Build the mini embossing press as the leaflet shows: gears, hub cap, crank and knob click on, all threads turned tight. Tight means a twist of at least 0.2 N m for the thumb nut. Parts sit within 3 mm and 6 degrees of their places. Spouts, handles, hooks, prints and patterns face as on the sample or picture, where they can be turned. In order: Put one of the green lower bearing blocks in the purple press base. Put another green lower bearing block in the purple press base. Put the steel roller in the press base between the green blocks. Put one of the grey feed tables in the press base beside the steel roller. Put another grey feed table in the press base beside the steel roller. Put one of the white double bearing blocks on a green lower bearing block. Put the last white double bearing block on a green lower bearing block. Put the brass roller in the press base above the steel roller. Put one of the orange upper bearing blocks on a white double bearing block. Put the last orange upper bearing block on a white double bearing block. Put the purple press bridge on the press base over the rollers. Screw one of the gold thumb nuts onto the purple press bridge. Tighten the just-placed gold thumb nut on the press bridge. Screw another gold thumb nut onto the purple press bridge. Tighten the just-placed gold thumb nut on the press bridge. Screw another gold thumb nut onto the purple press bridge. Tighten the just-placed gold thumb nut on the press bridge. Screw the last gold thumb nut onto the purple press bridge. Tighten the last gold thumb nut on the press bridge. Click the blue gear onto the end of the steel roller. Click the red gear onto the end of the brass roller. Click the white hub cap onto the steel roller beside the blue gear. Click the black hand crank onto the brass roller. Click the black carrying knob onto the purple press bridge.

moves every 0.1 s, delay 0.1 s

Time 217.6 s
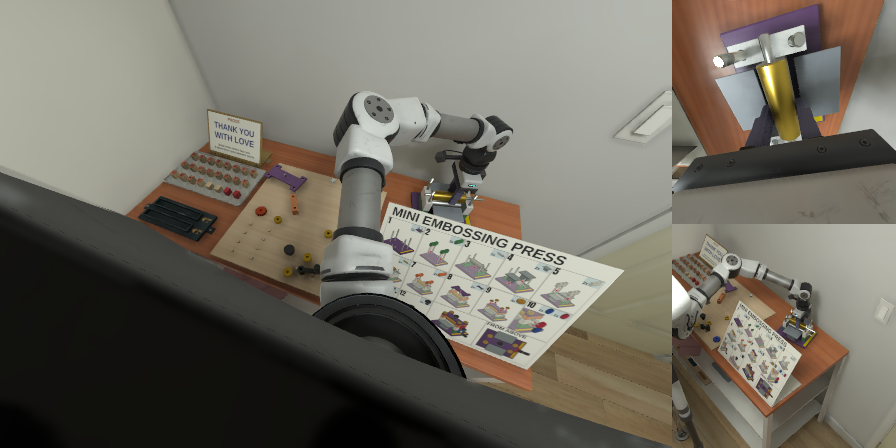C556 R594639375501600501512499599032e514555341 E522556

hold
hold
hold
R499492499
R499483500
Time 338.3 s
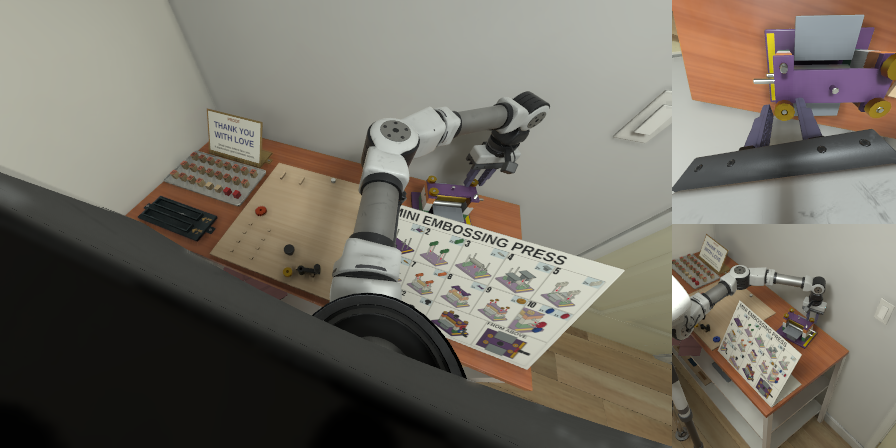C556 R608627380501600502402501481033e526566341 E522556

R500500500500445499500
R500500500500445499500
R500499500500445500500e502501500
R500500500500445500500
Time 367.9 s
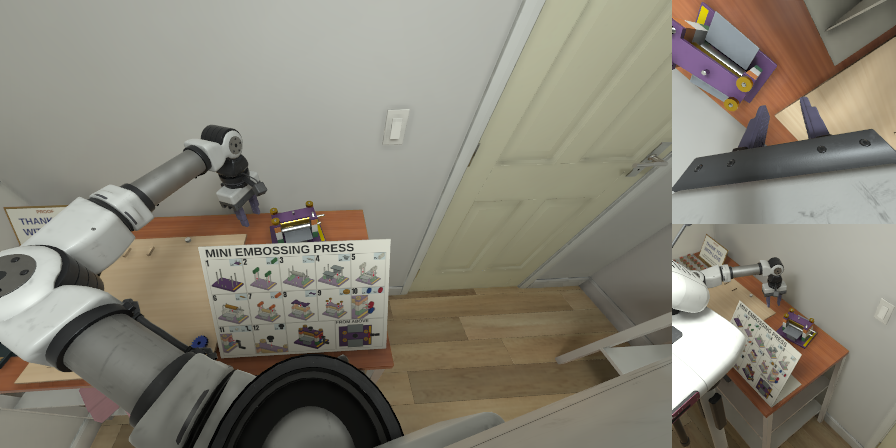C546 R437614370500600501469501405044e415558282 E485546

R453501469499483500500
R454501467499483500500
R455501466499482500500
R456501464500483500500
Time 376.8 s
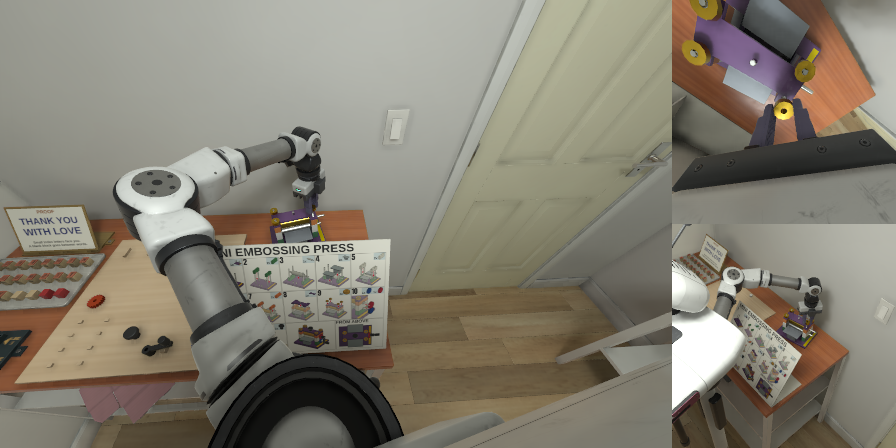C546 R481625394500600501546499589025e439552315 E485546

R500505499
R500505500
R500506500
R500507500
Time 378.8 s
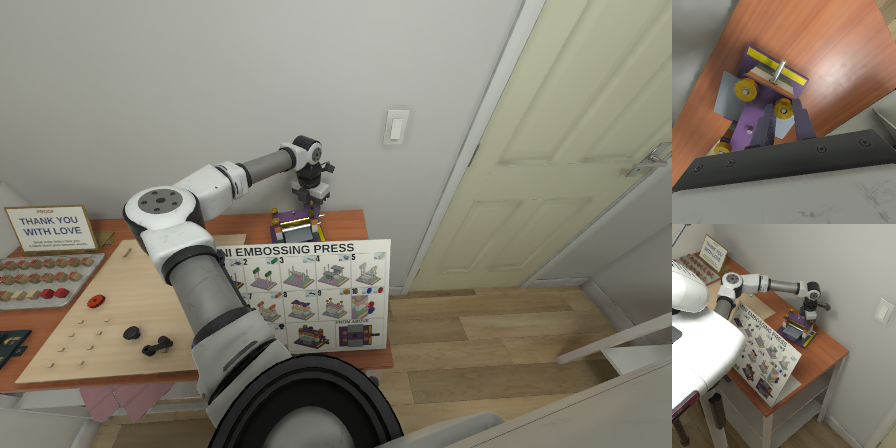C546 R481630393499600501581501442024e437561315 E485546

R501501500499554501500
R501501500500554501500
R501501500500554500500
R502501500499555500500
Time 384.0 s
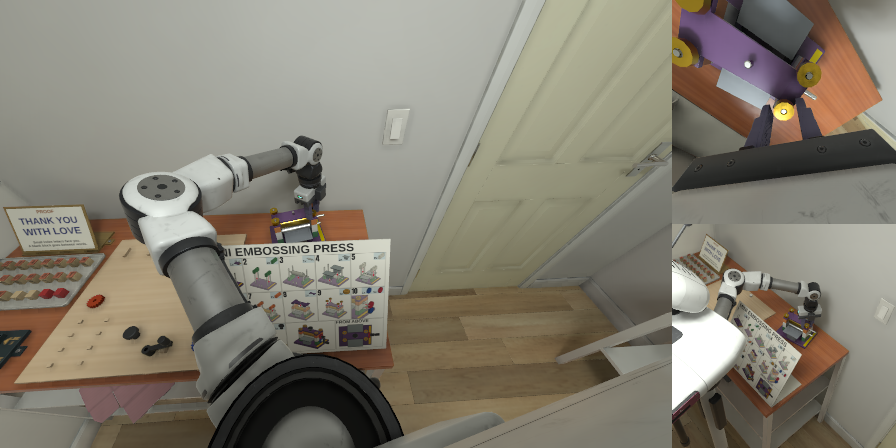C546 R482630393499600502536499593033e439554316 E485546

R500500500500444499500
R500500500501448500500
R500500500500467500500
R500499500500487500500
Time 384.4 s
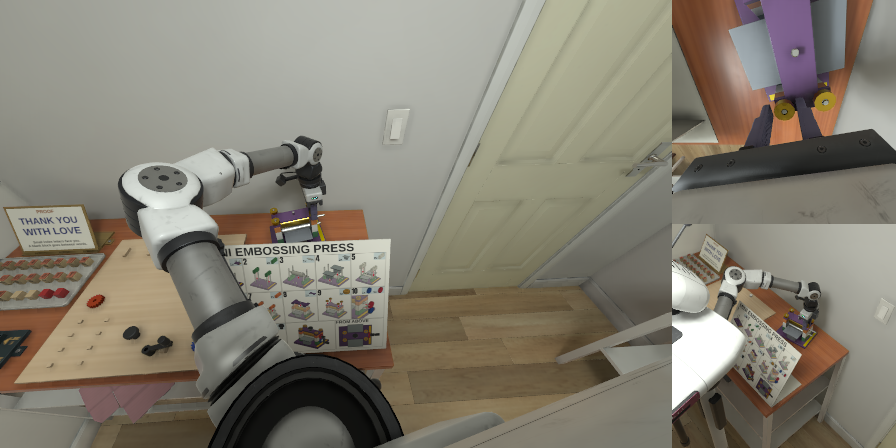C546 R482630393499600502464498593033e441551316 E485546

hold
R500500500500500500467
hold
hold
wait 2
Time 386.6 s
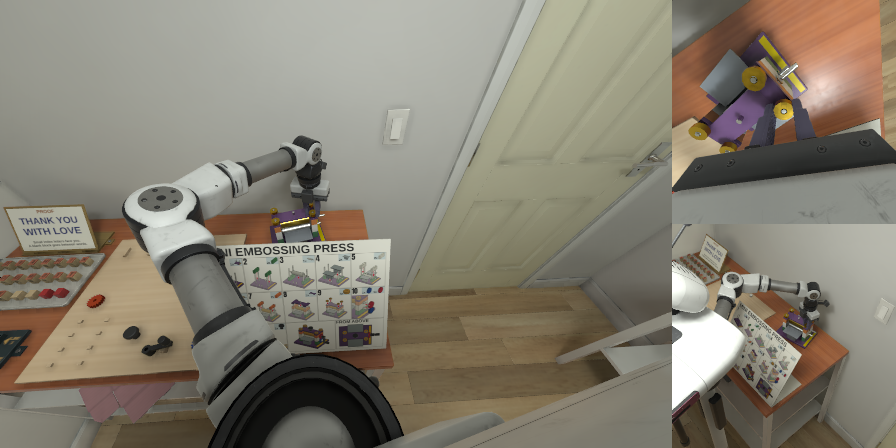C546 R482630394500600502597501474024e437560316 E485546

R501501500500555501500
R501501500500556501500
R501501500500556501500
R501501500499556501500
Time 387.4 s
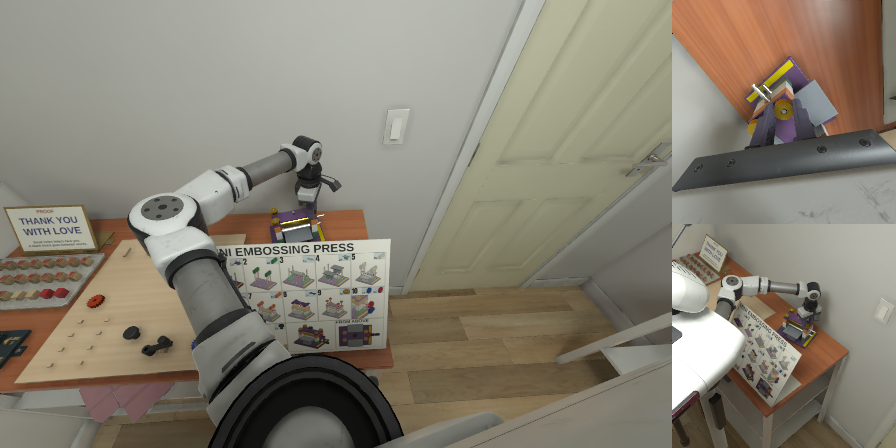C546 R481630394499600502474501403024e437564316 E485546

R501501499499556501500
R501501499499555501500
R501501499499555501500
R501501499499556501500
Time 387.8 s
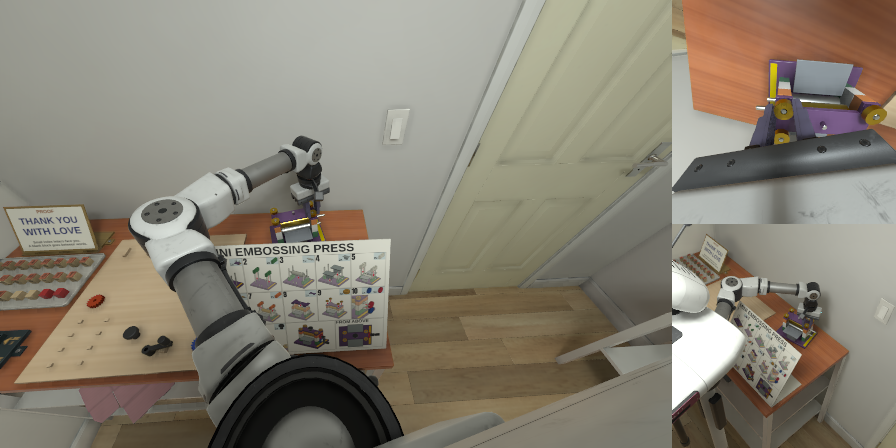C546 R481630394499600502413500450024e436566315 E485546

R501501499499556501500
R501501499499552501500
R501501499499533501500
R501501499499513501500
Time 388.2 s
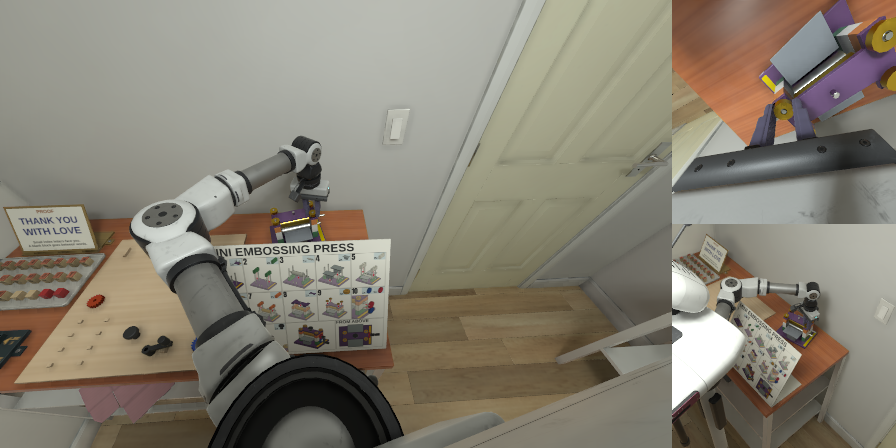C546 R481630394500600502403500524024e436567315 E485546

hold
hold
R501501499499500501510
R501501499499500501509
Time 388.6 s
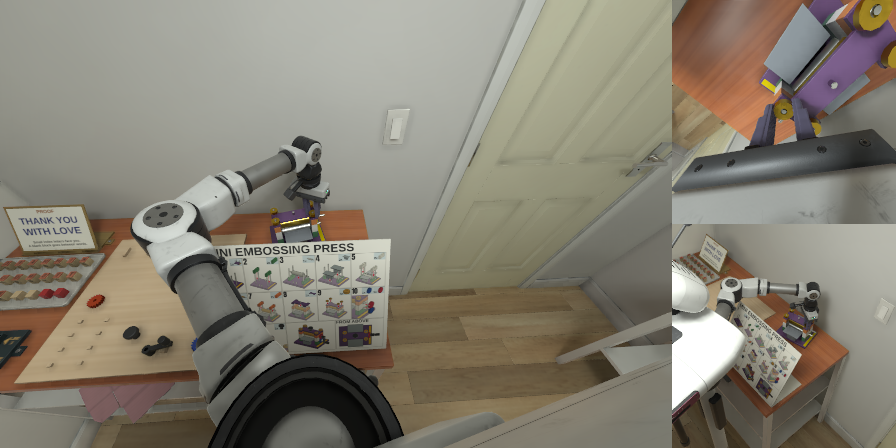C546 R481630394500600502407499536024e436568315 E485546

hold
hold
R499500500500496500500
R499500500500478500500
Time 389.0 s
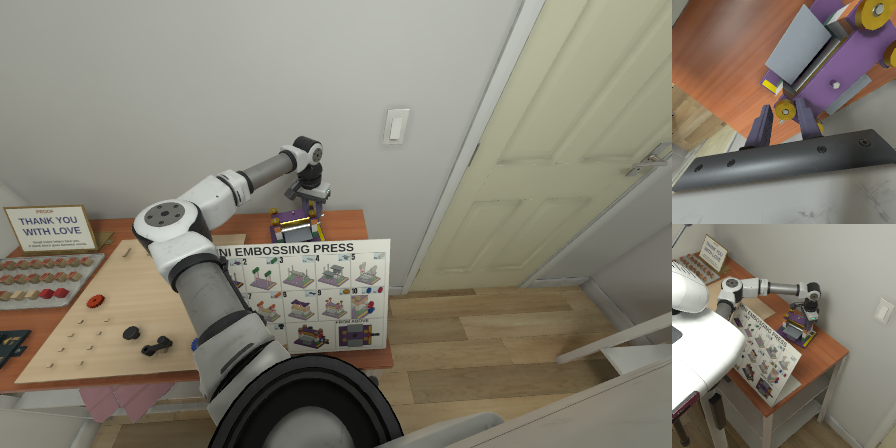C546 R482630393499600501407499536033e436568316 E485546

R500500500501458500500
R500499500501447500500
R500499500500445500500
R500500500500445500500
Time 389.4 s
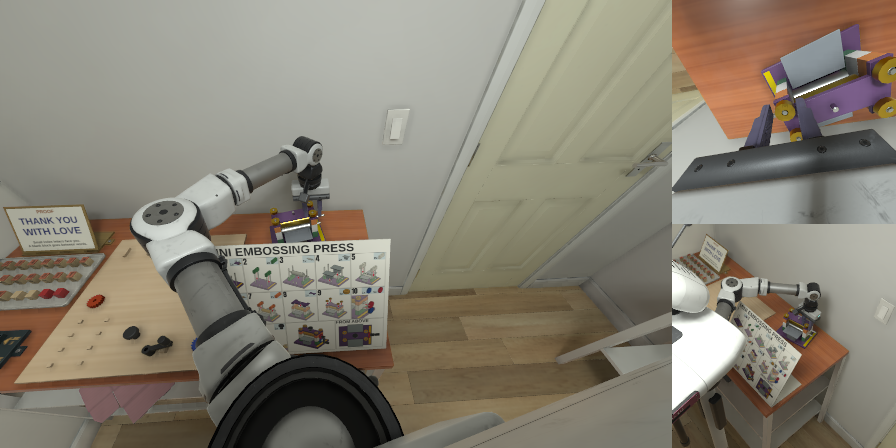C546 R481630393499600501402499478033e436566316 E485546

R500500500501445500500
R500500500501445499500
R500500500501444499500
R500500500500444499500
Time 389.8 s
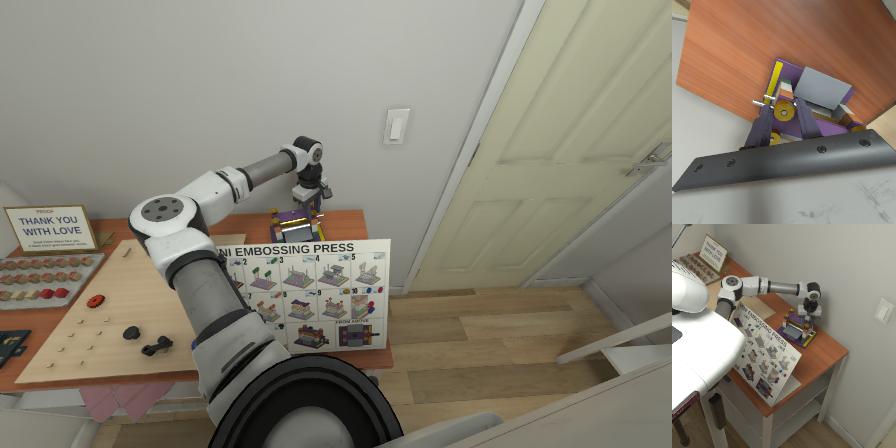C546 R482630393499600501446501416033e436565316 E485546

R500500500500445500500e501499501
R500500500501445500500
R500500500501445500500
R500500500501445499500
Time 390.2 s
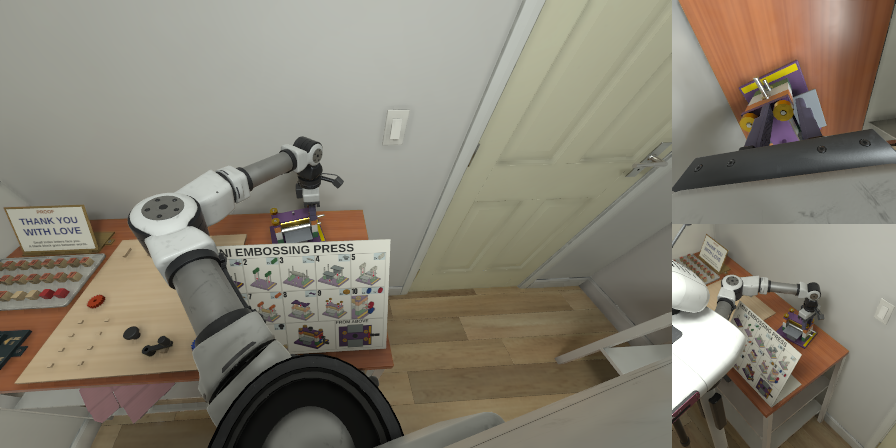C546 R482631393499600501522502402033e437564316 E485546

R500500501500445499500
R500500500500445500500
R500500500500445500500
R500500500501445500500
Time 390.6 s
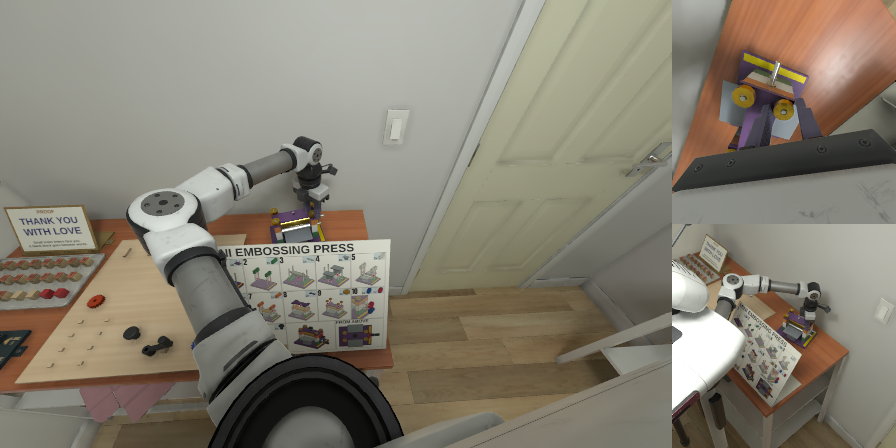C546 R482630393499600501584501446033e437562316 E485546

R500500500501444500500
R500500500501444500500
R500500500501445499500
R500500500501445499500
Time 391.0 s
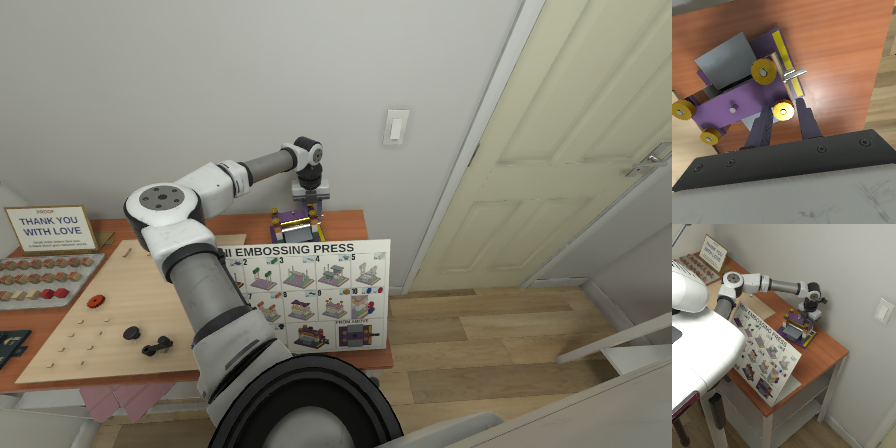C546 R482630393499600501598501522033e438559316 E485546

R500500500500445500500
R500500500500445500500
R500500500500445500500
R499500500501444500500
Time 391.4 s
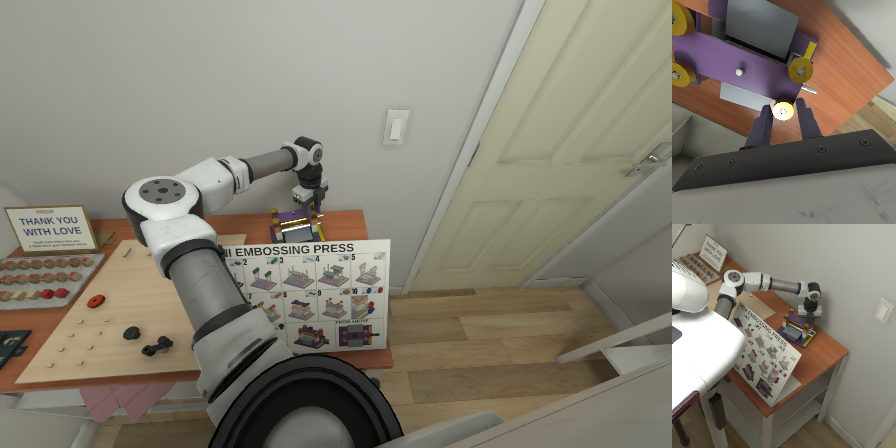C546 R482631393499600501554500584033e439556316 E485546

R500499500501444500500
R500500500501445499500
R500500500501449499500
R500500500500467500500
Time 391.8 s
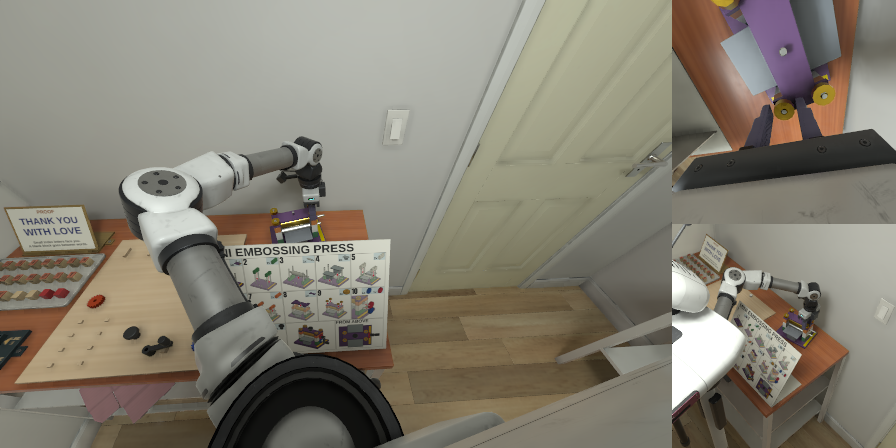C546 R481630394499600502479498598033e440553316 E485546

R500500500500486500500
hold
R500500500500500500467
hold
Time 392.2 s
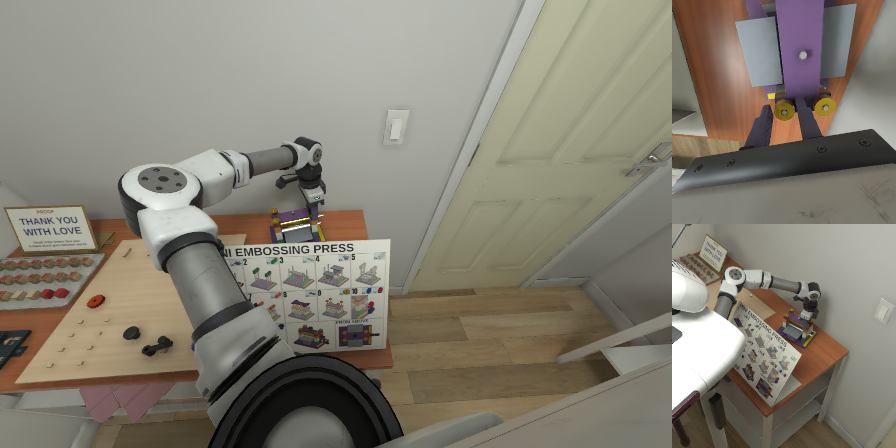C546 R481631393499600502459498591033e441551316 E485546

hold
hold
hold
hold
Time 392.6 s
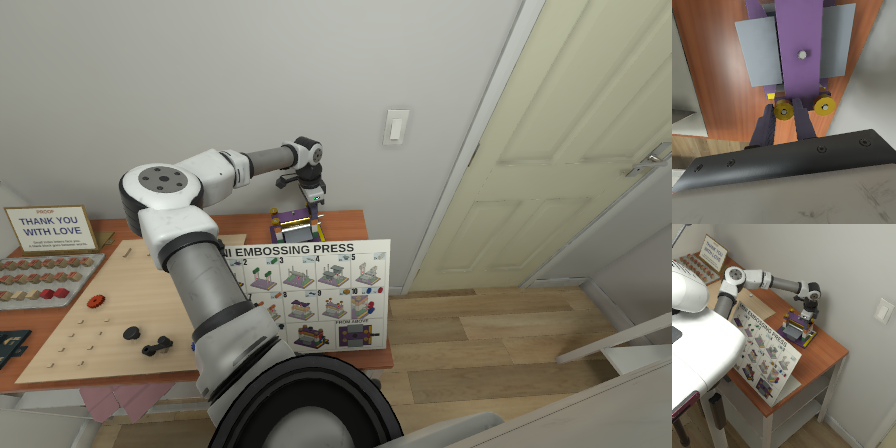C546 R481630394499600501459498591025e441551316 E485546

R500500499500504500500
R500500499500522500500
R500500499499542500500
R500500499499553500500
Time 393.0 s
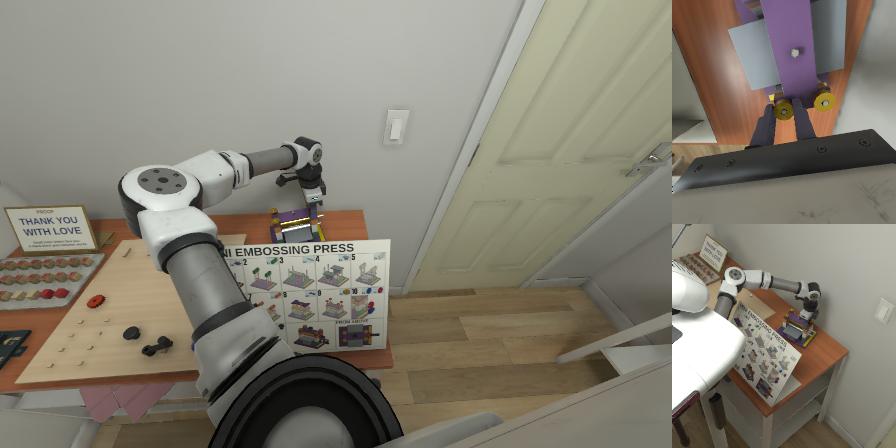C546 R481630393499600502478498597024e440552316 E485546

R500500499499555501500
R500500499499555501500
R500500499499555501500
R500500499499556501500
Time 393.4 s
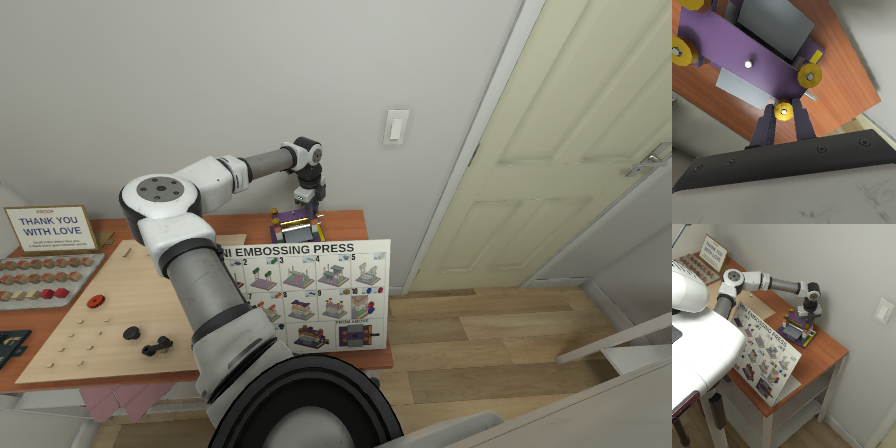C546 R481631393499600502553499585024e439555315 E485546

R500500499499556501500
R501500500499555501500
R501500500499555501500
R501500500499555501500
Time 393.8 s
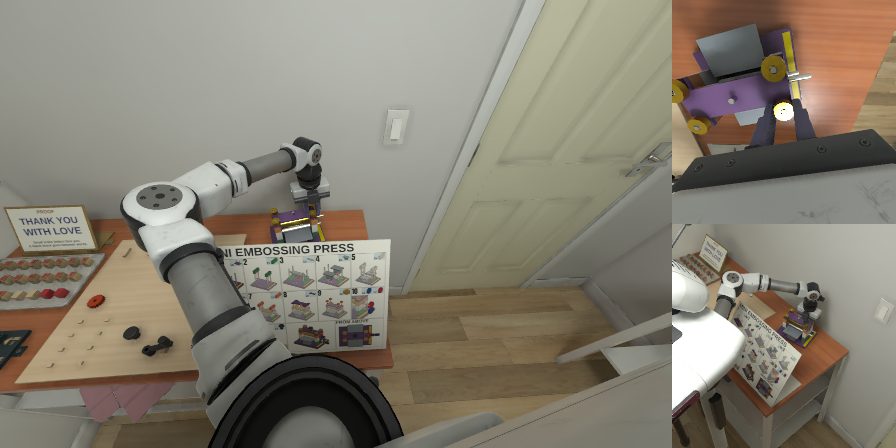C546 R482631394500600502597500523024e438558315 E485546

R500500499499556501500
R500500499499556502500
R501500500499555502500
R501500500499555501500
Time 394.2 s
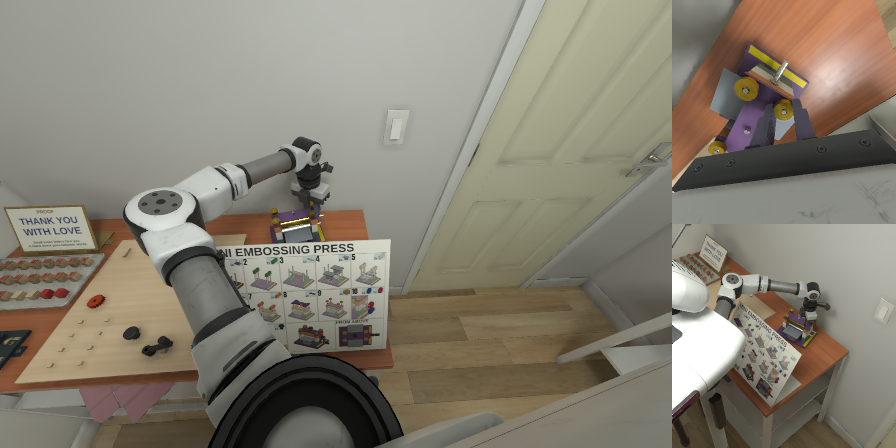C546 R481631393500600502585501447024e437561315 E485546

R501500500499556501500
R501500500500556501500
R501500499500555501500
R501500499499555501500
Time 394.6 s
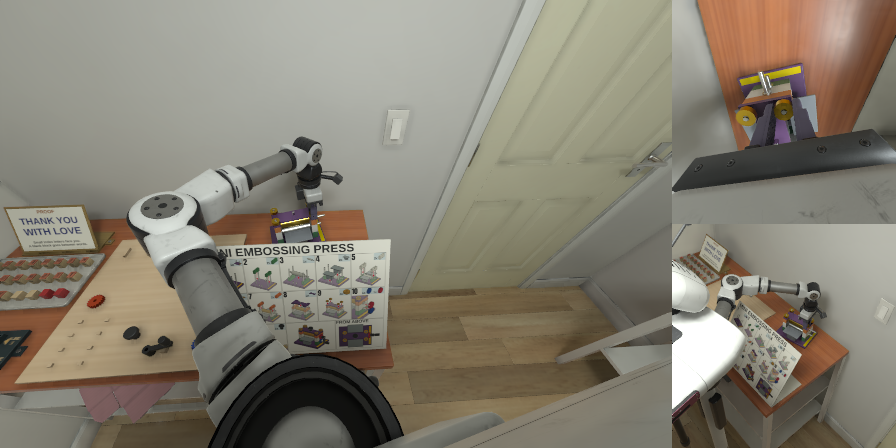C546 R481631394499600502523502403024e437563316 E485546

R501500499499555501500
R501500499499556501500
R501500499499556500500
R501500499499555500500
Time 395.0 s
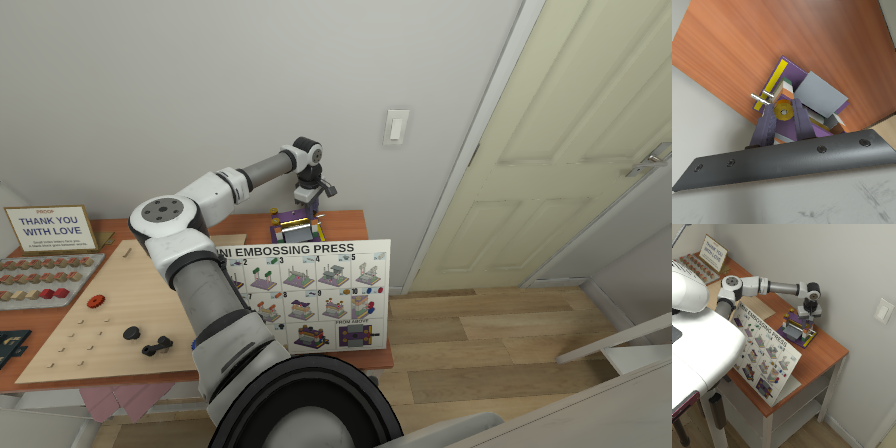C546 R481631394499600502447501415024e436565315 E485546

R501500499499555501500
R501500499499555501500
R501500499499556501500
R501500499499556501500
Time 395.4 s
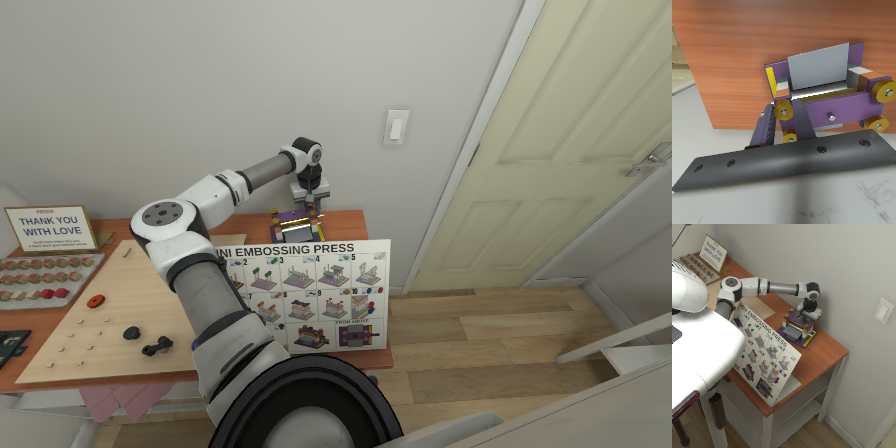C546 R481631394500600502403500477024e436567315 E485546

R501500499499552501500
R501500499499533501500
R501500499499513501500
hold
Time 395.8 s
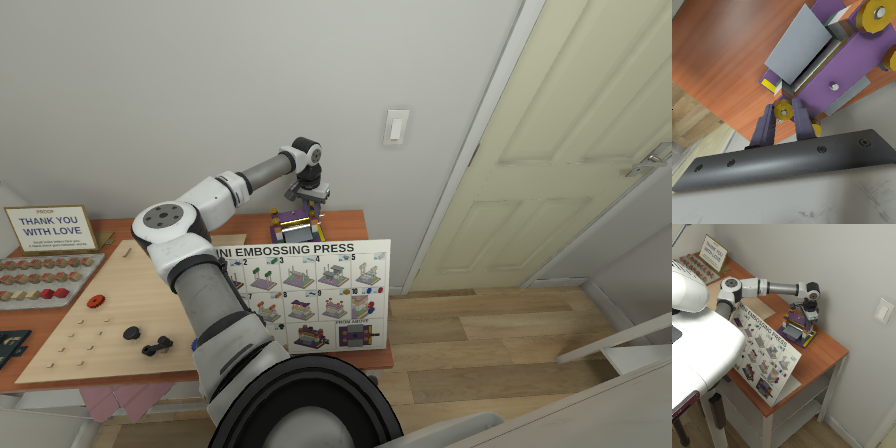C546 R481631394500600502406499535024e436568315 E485546

hold
R501500499500500501510
R501500499500500501509
hold
hold
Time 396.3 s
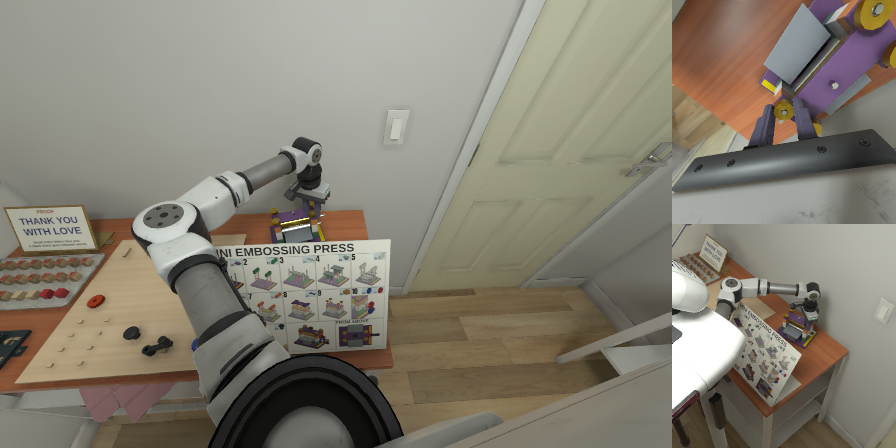C546 R482631393500600502407499536034e436568315 E485546

R499500500500496500500
R499500500500478500500
R500500500500458500500
R500500500500447500500
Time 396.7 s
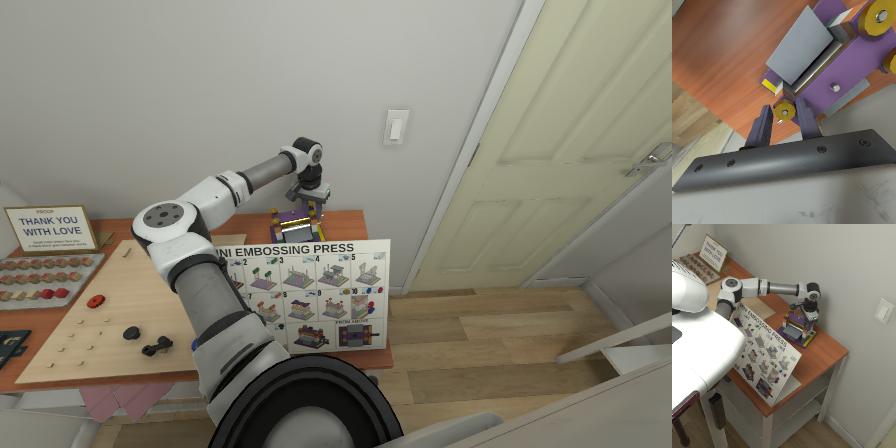C546 R482631393499600502403499525033e436568315 E485546

R500500501500445500500
R500500501501445500500
R500500500501445499500
R500500500501445499500e499500499
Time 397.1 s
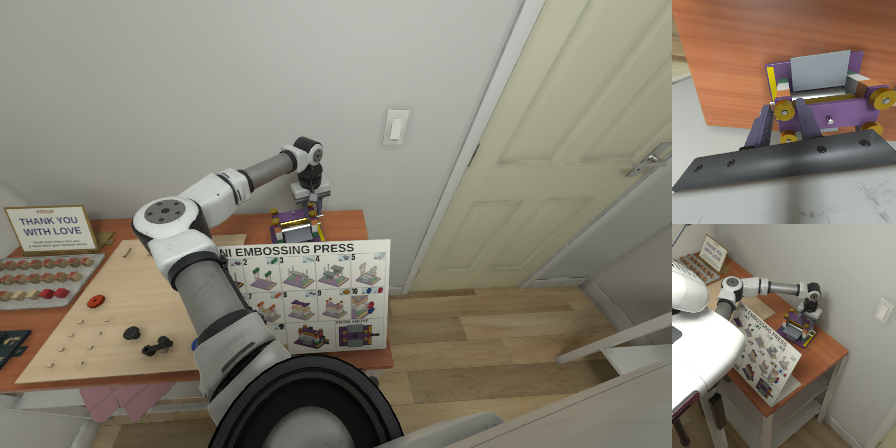C546 R482631394499600501413499451033e437566316 E485546

R500500500500444499500
R500500500500444500500
R500500500500445500500
R500500500501445500500
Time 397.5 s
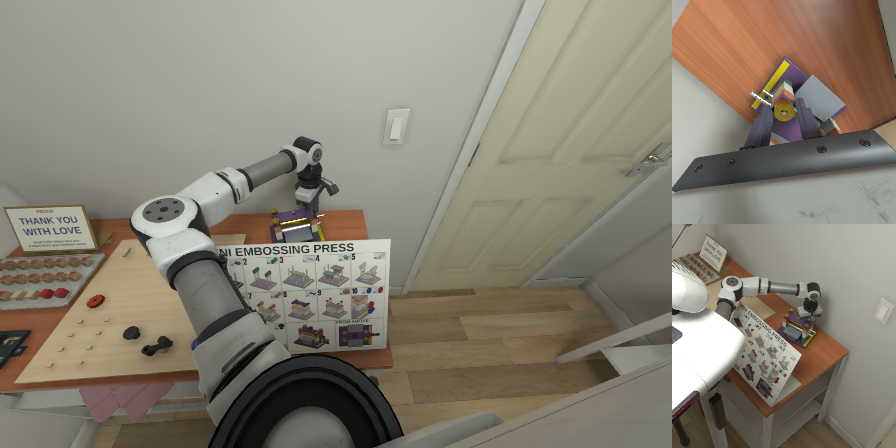C546 R482630393499600501474501404033e437565316 E485546

R500500500501445500500
R500499500501445500500
R500500500501445499500
R500500500501445499500
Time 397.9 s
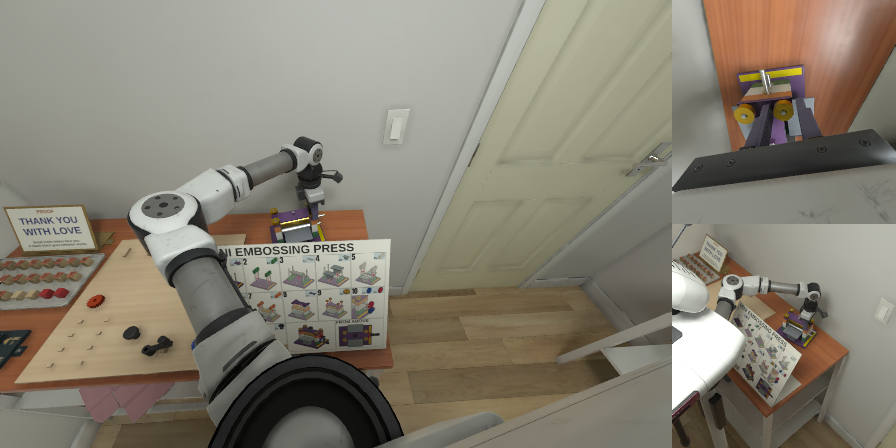C546 R482630393499600501549502413033e437563316 E485546

R500500500500444499500
R500500500500444500500
R500500500500445500500
R500500500501445500500
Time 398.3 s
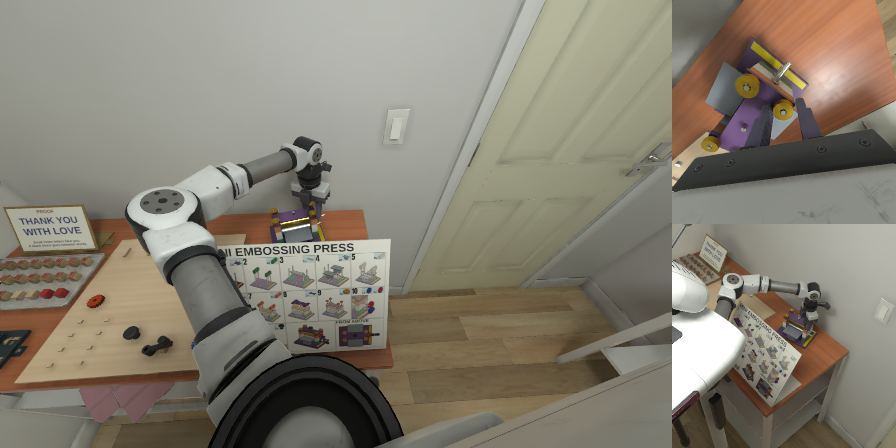C546 R482630393499600501596501474033e438561316 E485546

R500500500501445500500
R500500500501445500500
R500500500501445499500
R500500500501445499500
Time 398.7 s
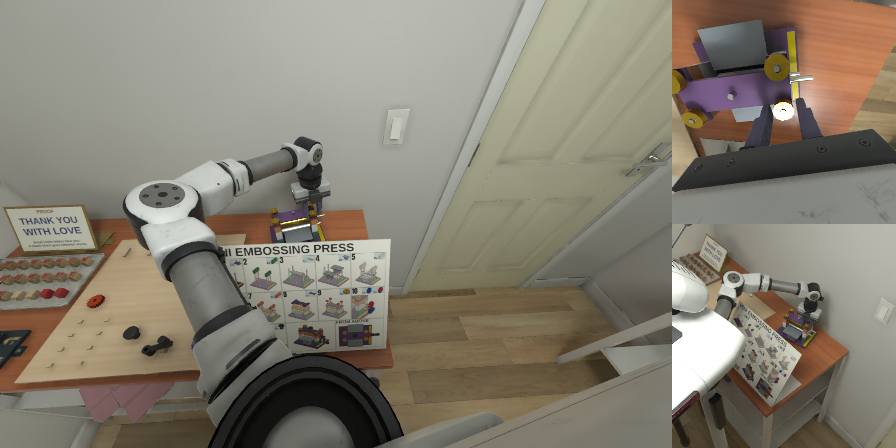C546 R482631394499600501587500549033e438558316 E485546

R499500500500444500500
R500499500500444500500
R500499500500445500500
R500500499501445499500e502495501
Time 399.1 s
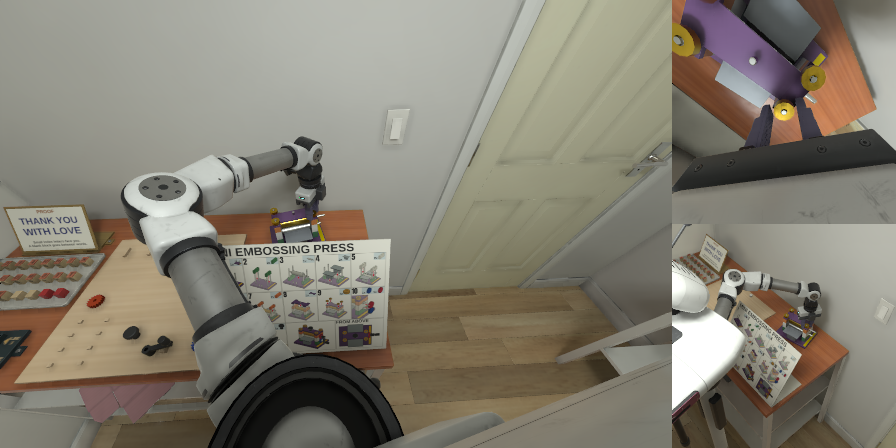C546 R482630394499600501526499596033e439554316 E485546

R500500500501448500500
R500500500500467500500
R500500500500487500500
hold
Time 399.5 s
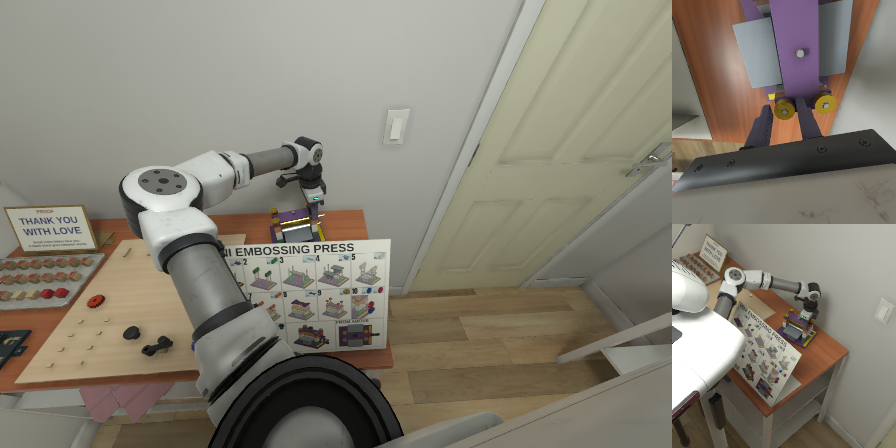C546 R482630393499600501461498592033e440552316 E485546

R500500500500500500467
hold
hold
hold
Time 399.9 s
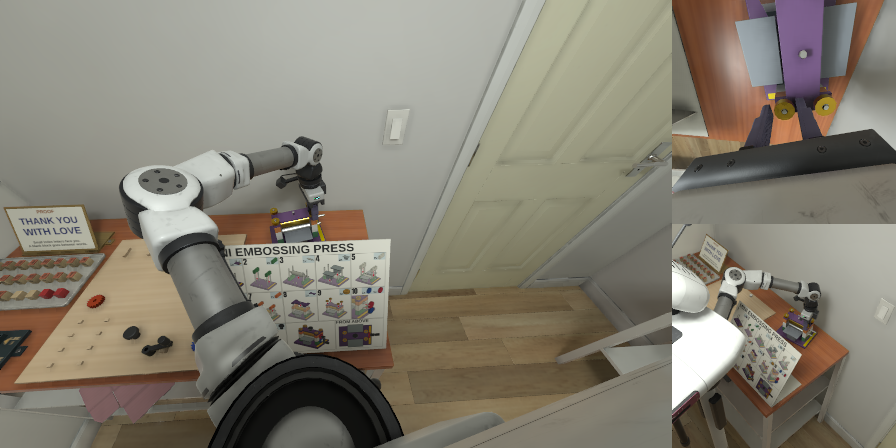C546 R482630393499600501459498591033e440552316 E485546

hold
hold
R500500499500504500500
R500500499500522500500
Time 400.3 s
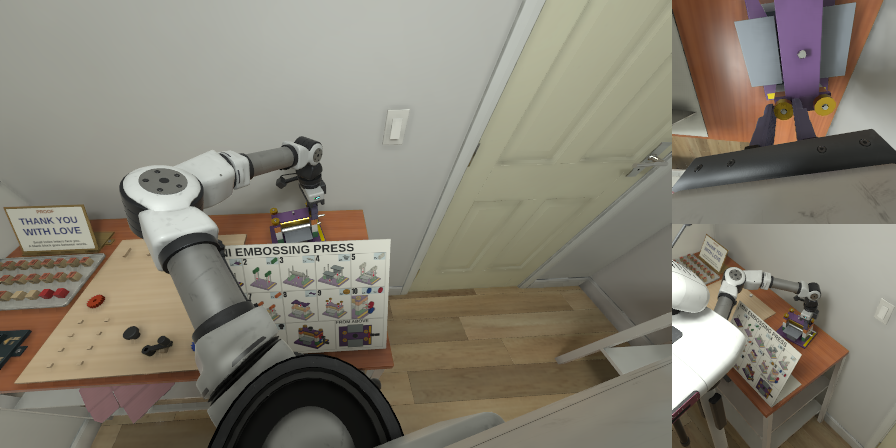C546 R482630394499600501459498591024e440552316 E485546

R500500499499543500500
R500500499499554500500
R500500499499556500500
R500500500499556501500
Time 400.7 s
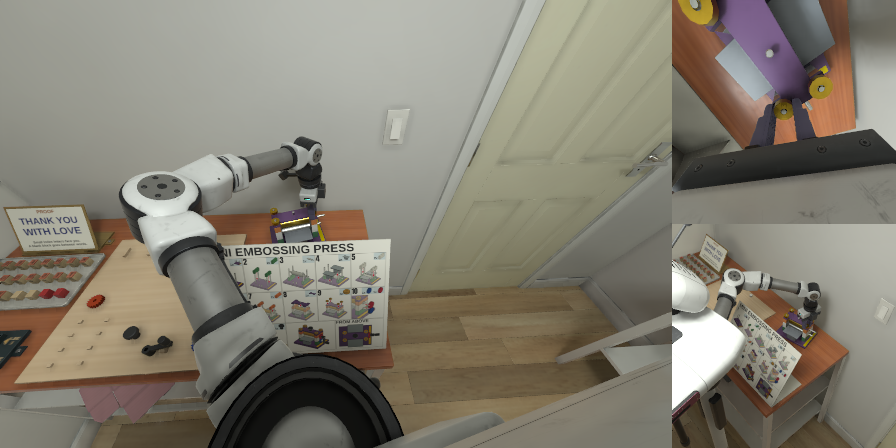C546 R482630393499600502517498598024e439554316 E485546

R500500500499557501500
R500500500499557501500
R500500500499556501500
R500500500499556501500
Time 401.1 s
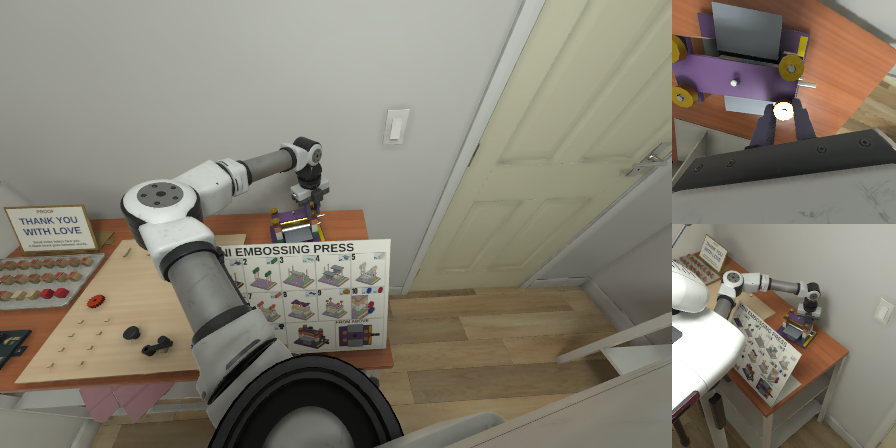C546 R482630394499600502583499556024e438558316 E485546

R500500500499557501500
R500500500499557501500
R501500500499556501500
R501500500499556501500
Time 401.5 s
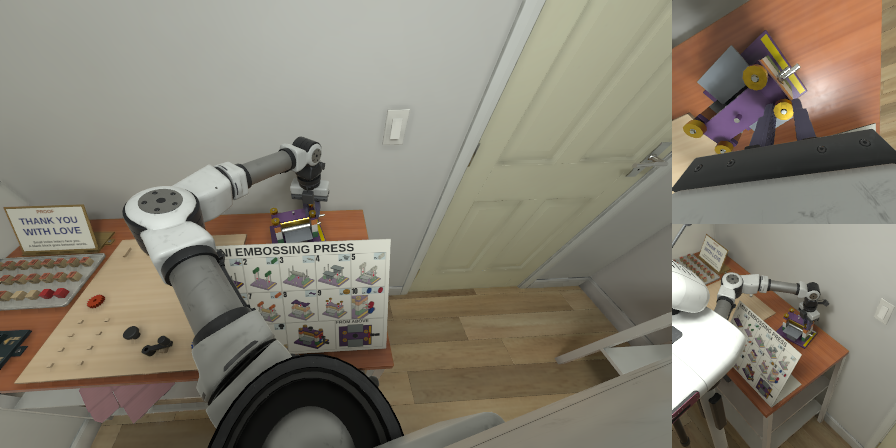C546 R481631393500600502598500479024e437561315 E485546

R501500500499557501500
R501500500500557501500
R501500500500557501500
R501500500500557501500
